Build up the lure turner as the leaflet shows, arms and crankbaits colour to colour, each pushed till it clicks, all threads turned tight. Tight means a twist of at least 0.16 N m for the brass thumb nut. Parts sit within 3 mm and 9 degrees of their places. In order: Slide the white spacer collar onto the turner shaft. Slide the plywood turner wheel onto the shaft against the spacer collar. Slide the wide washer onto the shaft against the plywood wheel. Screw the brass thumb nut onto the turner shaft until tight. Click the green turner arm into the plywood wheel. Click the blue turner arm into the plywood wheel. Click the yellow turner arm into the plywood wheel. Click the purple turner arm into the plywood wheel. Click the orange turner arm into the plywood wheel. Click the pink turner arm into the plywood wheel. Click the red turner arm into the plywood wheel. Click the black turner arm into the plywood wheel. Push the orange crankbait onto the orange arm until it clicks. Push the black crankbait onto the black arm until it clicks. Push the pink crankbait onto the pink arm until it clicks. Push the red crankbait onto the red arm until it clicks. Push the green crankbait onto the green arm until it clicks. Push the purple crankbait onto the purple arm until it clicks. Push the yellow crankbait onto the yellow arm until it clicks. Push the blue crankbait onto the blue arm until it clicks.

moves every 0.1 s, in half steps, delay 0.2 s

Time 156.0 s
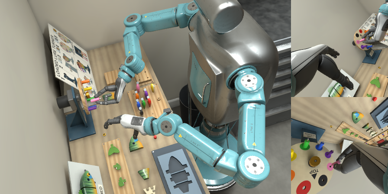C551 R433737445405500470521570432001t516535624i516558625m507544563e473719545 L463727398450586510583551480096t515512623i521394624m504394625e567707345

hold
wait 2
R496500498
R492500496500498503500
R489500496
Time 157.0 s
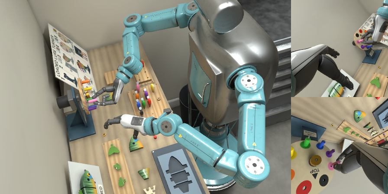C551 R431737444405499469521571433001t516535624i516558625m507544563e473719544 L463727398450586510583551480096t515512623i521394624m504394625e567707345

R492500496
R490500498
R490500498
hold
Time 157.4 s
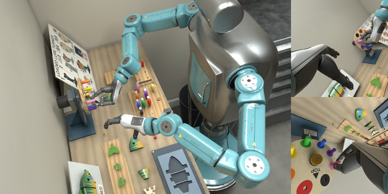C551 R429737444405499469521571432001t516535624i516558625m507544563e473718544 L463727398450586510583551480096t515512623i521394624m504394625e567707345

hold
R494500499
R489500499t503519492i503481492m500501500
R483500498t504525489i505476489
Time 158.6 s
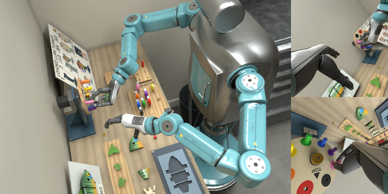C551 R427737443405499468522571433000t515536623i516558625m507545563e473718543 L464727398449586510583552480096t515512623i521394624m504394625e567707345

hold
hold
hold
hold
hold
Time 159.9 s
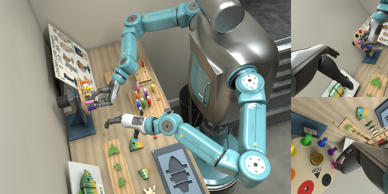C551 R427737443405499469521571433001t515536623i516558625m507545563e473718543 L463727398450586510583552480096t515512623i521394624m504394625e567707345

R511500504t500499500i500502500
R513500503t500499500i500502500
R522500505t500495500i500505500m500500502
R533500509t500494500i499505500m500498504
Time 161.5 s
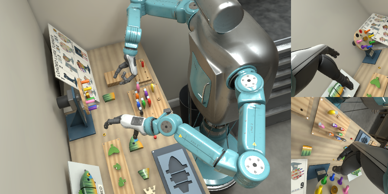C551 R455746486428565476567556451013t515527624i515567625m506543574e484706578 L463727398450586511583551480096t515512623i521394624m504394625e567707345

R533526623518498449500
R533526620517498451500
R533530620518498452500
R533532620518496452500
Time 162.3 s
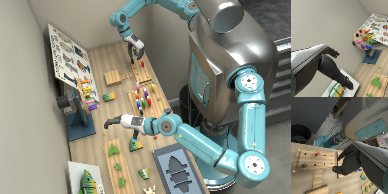C551 R472760535486599494592511463013t515527624i515567625m506544574e501706595 L463727398450586510583551480096t515512623i521394624m504394625e567707345

R517574512506500488500
R507564502
R501550502
R500536500
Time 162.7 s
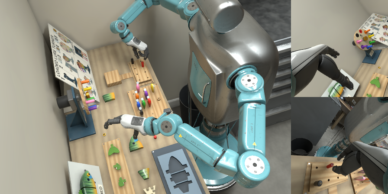C551 R477774542501600500593499464013t515527624i515567625m506544574e501709595 L463727398450586510583551480096t515512623i521394624m504394625e567707345

R500520500
R500510500
hold
hold
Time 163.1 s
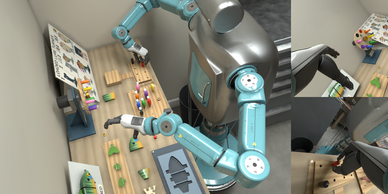C551 R478780542501600500593500464013t515527624i515567625m506544574e500711594 L463727398450586510583551480096t515512623i521394624m504394625e567707346

hold
Rt500505500i500496500
hold
Rt500505500i500496500
Rt500505500i500495500
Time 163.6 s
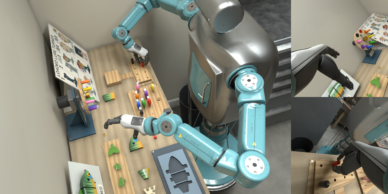C551 R478781542500600500593500464009t515530624i515564625m506544574e500711594 L463727398450586510583551480096t515512623i521394624m504394625e567707346

Rt500504500
Rt500504500i500495500
Rt500502499i500498499
Rt501507498i501493498m500500498
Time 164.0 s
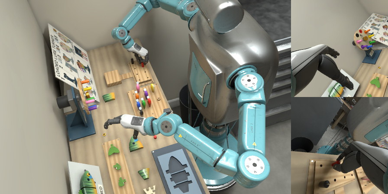C551 R478781542500600500593500464003t515534625i515560626m506544574e500711594 L463727398450586510583551480096t515512623i521394624m504394625e567707346

Rt501512496i502488496m500500497
Rt501514495i502487495m500500497
R500492500t501515495i502487495m500500497
R500476500t502514495i502487495m500500497
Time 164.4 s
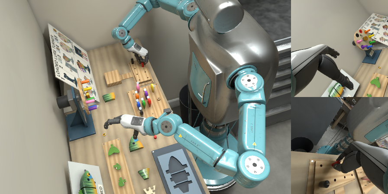C551 R478781542500600500593500464001t515535624i516559625m506544572e500711594 L463727398450586510583551480096t515512623i521394624m504394625e567707346

R493458498498500504500m500500497
R485444494496500511500m500500497
R473432489495502519500
R459418482491502528500m500500497
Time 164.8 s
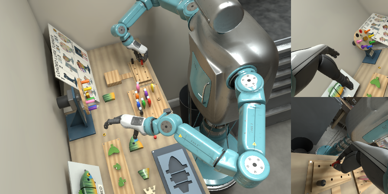C551 R476773542497600499593503464001t515535624i516559625m506544568e502709595 L463727398450586510583551480096t515512623i521394624m504394625e567707346

R454416465488502536500
R452422444485504545500m500500497
R454436421483504549500
R456450407482504551500m500501498e483486488
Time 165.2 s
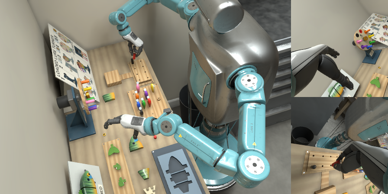C551 R466756534472595491589523461001t515535624i516559625m506544565e503704596 L463727398450586510583551480096t515512623i521394624m504394625e567707346

R459458402482504551500
R459462399480502552500
R459466399479502550500
R458466397479502550500
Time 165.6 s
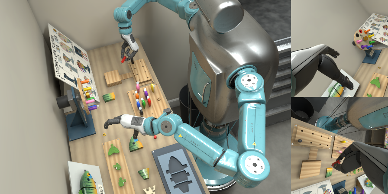C551 R456746514439577482575548455002t515535624i516559625m506545563e498703593 L463727398450586510583551480096t515512623i521394624m504394625e567706346

R458468397480502552500
R458468397480502552500
R461470401481502549500e456514448
R460472406481502546500
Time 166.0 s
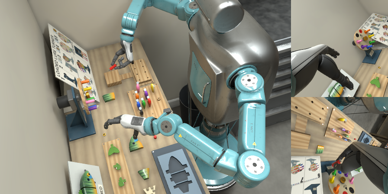C551 R446737492416547474553565446002t515535624i516559625m506545563e489705584 L463727398450586510583551480096t515512623i521394624m504394625e567706346

R459476415483502542500
R457480424485500538500
R457486437488500533500
R455492451490500526500
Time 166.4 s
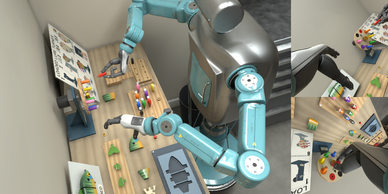C551 R437730474406516471531571436002t515536624i516559625m506545563e481709571 L463727398450586510583551480096t515512623i521394624m504394625e567707346

R458496464494502518500
R465500479496502511500
R476502489498500507500
R486502496
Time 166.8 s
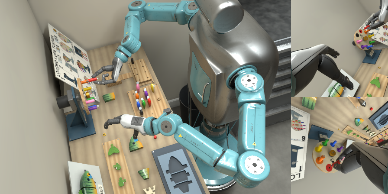C551 R429728466404501471521571433002t515536624i516559625m506545563e478713564 L463727398450586510583551480096t515512623i521394624m504394625e567707346

R494502499
hold
hold
R500500500
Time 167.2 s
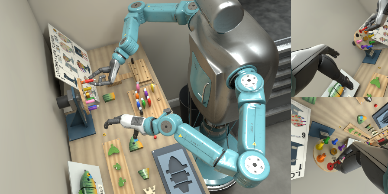C551 R427728466404500471520571432002t515536624i516559625m506545563e478714564 L463727398450586510583551480096t515512623i521394624m504394625e567707346

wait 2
R494500499500496500500
R490498500500494497500
R489498499500494497500
R490498498
R490500498
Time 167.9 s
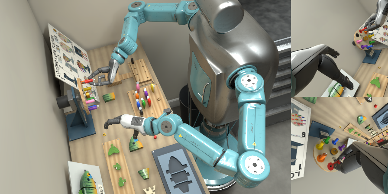C551 R425728465405501469523571433002t515536624i516559625m506545563e478713564 L463727398450586510583551480096t515512623i521394624m504394625e567707346

R492500496
R492500496
R490500498
R490500498
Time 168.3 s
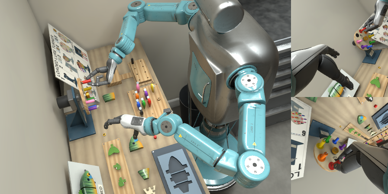C551 R424728465405501468524571433002t515536624i516559625m506545563e477712564 L463727398450586510583551480096t515512623i521394624m504394625e567707346

R493500498
R494500499
R497500500
hold
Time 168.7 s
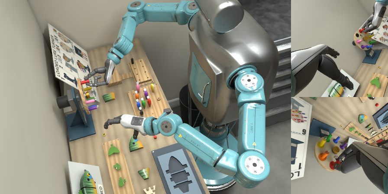C551 R422728464405501468524571433002t515536624i516559625m506545563e477712563 L463727398450586510583551480096t515512623i521394624m504394625e567707346

hold
R494500499t504521492i504480492
R489500499t505526489i505474488
R486500499t504527489
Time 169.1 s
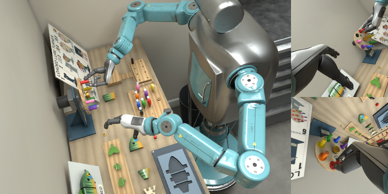C551 R422728464405501468524571433001t515536624i516559625m506545563e477712563 L463727398450586510583551480096t515512623i521394624m504394625e567707346

R479500499t505526489
R475500497
R472500497
Rt504526489m500500499
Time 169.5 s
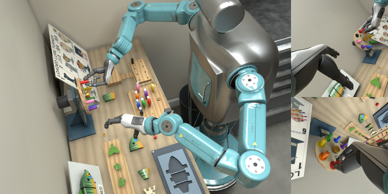C551 R421728464406501467524570433000t514536624i516558625m506545563e477712563 L464727398449586510583552480096t515512623i521394624m504394625e567707346

hold
hold
hold
hold
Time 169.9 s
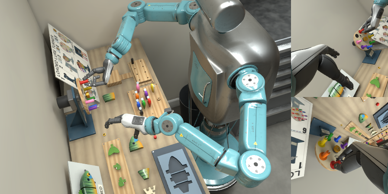C551 R420728464406501467524570433000t514536624i516558625m507545563e477712562 L464727398449586510583552480096t515512623i521394624m504394625e567707346

hold
hold
hold
hold
R493502501t503518493i503483493
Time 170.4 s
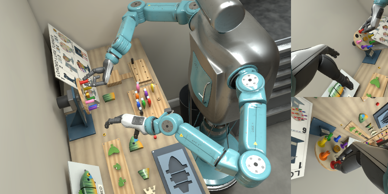C551 R420728464406501467524570433000t513536624i516558625m507545562e477712562 L464727398449586510583552480096t515512623i521394624m504394625e567707346

R507502502t501504499i501496499
R510502502t500499500i500501500
R510502502t500499500
R510500502t500499500i500501500
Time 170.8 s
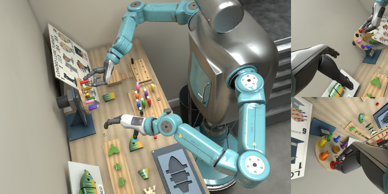C551 R421728464405501468524571433003t513534624i516559625m507545562e477712563 L463727398450586510583551480096t515512623i521394624m504394625e567707345

R513500503t500498500i500501500
R523500507t500493500i499506500m500500502
R534500511502500499500t501494500i499507500m500497504
R545498515505500491500i499504500m500500505
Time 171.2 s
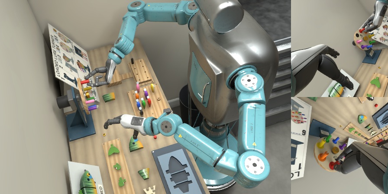C551 R425728465405501468524571433007t513532624i516562625m507545563e478713564 L463727398450586510583551480096t515512623i521394624m504394625e567707345

R552498520508500481500t501498500m500498505
R549504538512500467500t501499500m500500507
R542514558517500458500
R535522585519500451500m500501504
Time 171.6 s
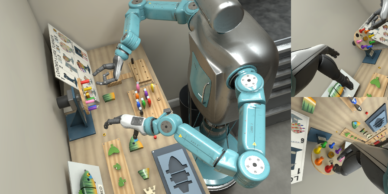C551 R435729470406515468533570437013t514527624i515567625m507543570e479709568 L463727398450586511583551480096t515512623i521394624m504394625e567707345

R533532604521500447500
R529538615521498447500m500500502
R527540619521498447500
R526542621522498444500
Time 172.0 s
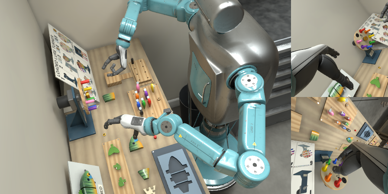C551 R442736490419551472557563447013t515527624i515567625m507543574e486703581 L463727398450586511583551480096t515512623i521394624m504394625e567707345

R526542621522498444500
R524544619520498445500
R524544619520498445500
R526546621522498444500
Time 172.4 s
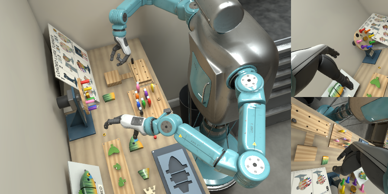C551 R449746515445581481579543456013t515527624i515567625m507543575e494703590 L463727398450586511583551480096t515512623i521394624m504394625e567707345

R524548619521498447500e509504508
R525554611520496448500e501506502
R528560598518496452500
R530570569515498462500
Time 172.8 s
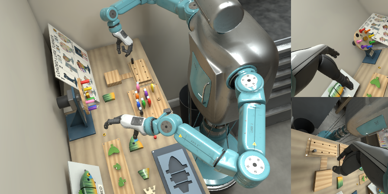C551 R456756540480598492591516462013t515527624i515567625m507543575e497704592 L463727398450586510583551480096t515512623i521394624m504394625e567707345

R529578539511498476500
R520576515506500488500
R508568504503500495500
R501552502
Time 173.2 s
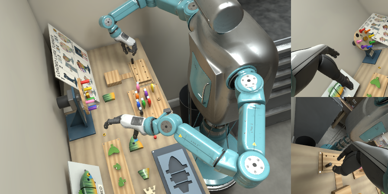C551 R462772550500600499593500464013t515527624i515567625m507543575e496709591 L463727398450586510583551480096t515512623i521394624m504394625e567707345

R500538500
R500522500
R500510500
hold
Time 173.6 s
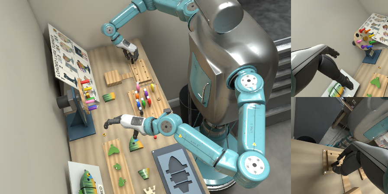C551 R463780550501600500593499464013t515527624i515567625m507543575e495712589 L463727398450586510583551480096t515512623i521394624m504394625e567707345

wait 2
Rt500504500i500495500
hold
Rt500504500i500495500
Rt500503500i500495500
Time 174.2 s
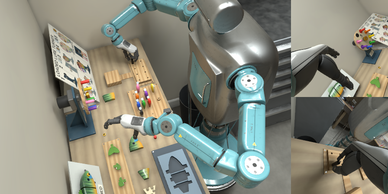C551 R463780550500600500593500464010t515529624i515564625m507543575e495712589 L463727398450586510583551480096t515512623i521394624m504394625e567707345

Rt500503500i500495500
Rt500503500i501495500
Rt500499500i500499499
Rt501504499i501494498m500500499
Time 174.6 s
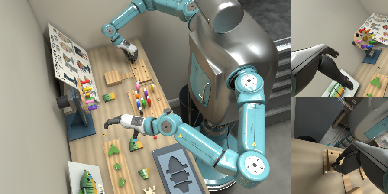C551 R463780550500600500593500464004t515532624i516559626m507543575e495712589 L463727398450586510583551480096t515512623i521394624m504394625e567707345

Rt501510497i502489496m500500497
Rt501515495i502487495
R500492500m500500497
R500476500i502487496m500500497
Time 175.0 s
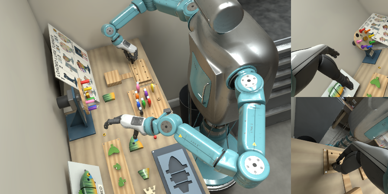C551 R463780550500600500593500464003t515533624i516557625m507543573e495712589 L463727398450586510583551480096t515512623i521394624m504394625e567707345

R493458498499500506500t502513496m500500497
R482442494497500513500i502487495m500500497
R470426485492502522500m500500497
R460414476488502530500e510466512
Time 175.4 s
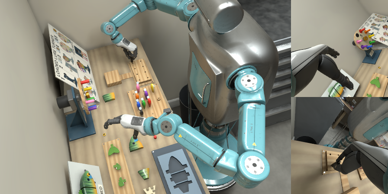C551 R462774549498600500593502464002t515534624i516557626m507543569e496709591 L463727398450586510583551480096t515512623i521394624m504394625e567707345

R459414453487504538500m500500497
R465424422485504545500
R475438396482504548500m500500497
R481452381481502549500
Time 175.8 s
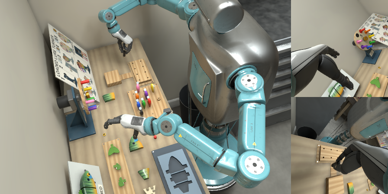C551 R453757542474596492590521461002t515534624i516557625m507544566e498704593 L463727398450586510583551480096t515512623i521394624m504394625e567707346

R485460376480502552500
R486464375479502550500m500501499
R488466374481504549500e469496471
R488468374481502549500
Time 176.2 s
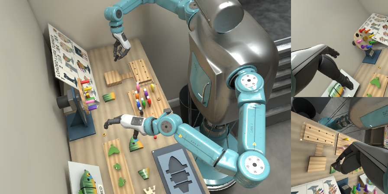C551 R447746517441579482576547455002t515534624i516557625m507544564e495703590 L463727398450586510583551480096t515512623i521394624m504394625e567707346

R486468372481502549500
R486470372479502548500
R485472376479500548500
R484474382481500546500
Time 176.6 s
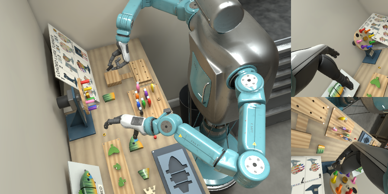C551 R444738490418551475556563447002t515534624i516557625m507545563e485704579 L463727398450586510583551480096t515512623i521394624m504394625e567706346

R483476393483500542500
R479480404485502538500
R471486420488502533500
R467490437490500526500
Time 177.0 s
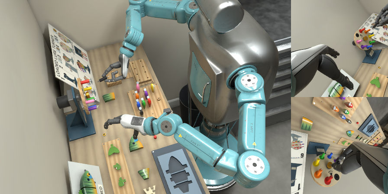C551 R440731467407520470535570438002t515534624i516557625m507545563e476710562 L463727398450586510583551480096t515512623i521394624m504394625e567706346

R466496455492500519500
R469500474497500513500
R476502486498500507500
R485502494
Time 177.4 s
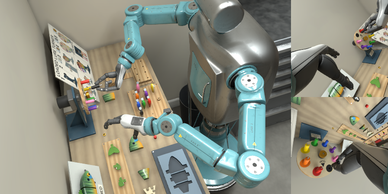C551 R433728455405502470522571433002t515534624i516557625m507545563e474713553 L463727398450586510583551480096t515512623i521394624m504394625e567706346

R493502498
hold
hold
hold
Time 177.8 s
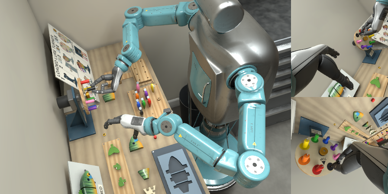C551 R430728453405500470521571432002t515534624i516557625m507545563e474714553 L463727398450586510583551480096t515512623i521394624m504394625e567706346

hold
R496502498
R493502498
R492502496
R492500496
R492498496t503513496
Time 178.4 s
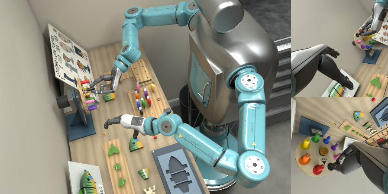C551 R429729453405500470521571432002t515534624i516557625m507545563e474714552 L463727398450586510583551480096t515512623i521394624m504394625e567706346

R490498498
R490500498501502502500
R490500498
R490500498e497494497
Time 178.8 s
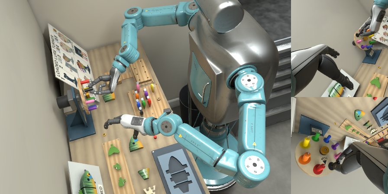C551 R427728452405500470521571432002t515534624i516557625m507545563e474714551 L463727398450586510583551480096t515512623i521394624m504394625e567706346

R493500498e497492500
hold
hold
hold
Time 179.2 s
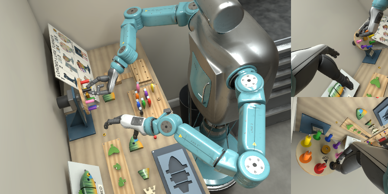C551 R426728452404499471520571433002t516534624i516557625m507545563e473713551 L463727398450586510583551480096t515512623i521394624m504394625e567707345

R494500499t503520493i503481492
R489500499t504526489i505475488
R486500499t504526489
R480502498t504526489
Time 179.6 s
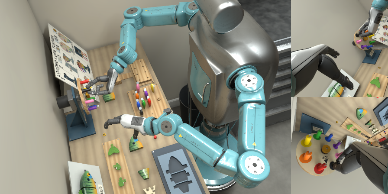C551 R425728452404499471520571433001t515534623i516557625m507545563e473712551 L463727398450586510583551480096t515512623i521394624m504394625e567707345

R476502499i505474488
R473502499
Rt503525490i505473487
hold
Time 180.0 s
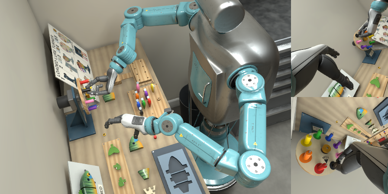C551 R425728452405499470521571433001t515535623i516557625m507545563e473712550 L464727398449586510583552480096t515512623i521394624m504394625e567707345

hold
R493502501t502513496i502486495
R508502504500502500500t500501500i499500500
R510502502t500499500i500501500
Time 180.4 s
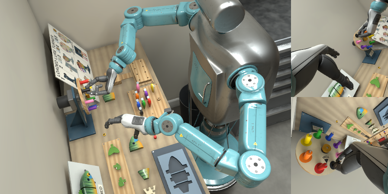C551 R425728452405499470520571433001t515534623i517557625m507545563e473712551 L464727398449586510583552480096t515512623i521394624m504394625e567707345

R511502504t500499500i500501500
R511500504t500499499i500501499
R511500504t500498499i499502499
R521500506t500494500i499508500m500500502
